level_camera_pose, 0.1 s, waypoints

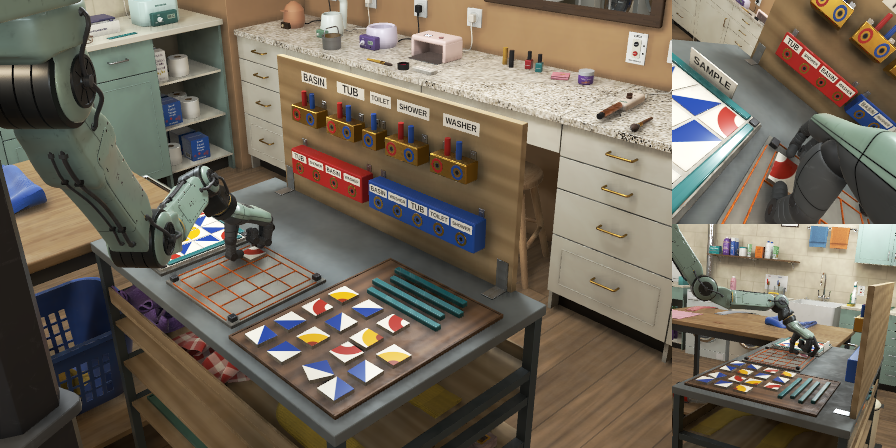R -237 879 1602, 2 100 2, 74 -3 67, 26, tips 22 25 129, 22 87 131, 8 54 75, -14 51 67. Base. Camera 893, -2 45 89, 100 4 0
R441720651502600502574497567026t500500500i500500500m500500500r500500500 B500500500

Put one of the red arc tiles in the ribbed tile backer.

R441718651502600502574497567029t500497500i500503500m500499504r500499503 B500500501
